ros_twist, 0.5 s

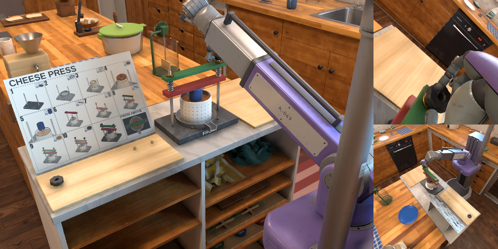R 647 -4 233, 1 0 -100, 14 -99 0, 16, tips 16 22 105, 17 75 105, 7 32 75, -8 29 70, -17 30 60. Camera -383 698 698, 76 -42 -50, -50 -87 -3

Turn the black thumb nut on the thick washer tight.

twist: {linear: {x: 0.000, y: -0.003, z: 0.001}, angular: {x: 0.01, y: 0.00, z: 1.98}}
gripper: {position: 0.022}
thumb: {thumb_x: -0.002, thumb_y: -0.008, thumb_z: 0.004}
index: {index_x: -0.002, index_y: 0.009, index_z: 0.001}
middle: {middle_x: 0.000, middle_y: 0.002, middle_z: 0.006}
ring: {ring_x: 0.000, ring_y: 0.002, ring_z: 0.004}
little: {little_x: -0.001, little_y: 0.000, little_z: 0.003}
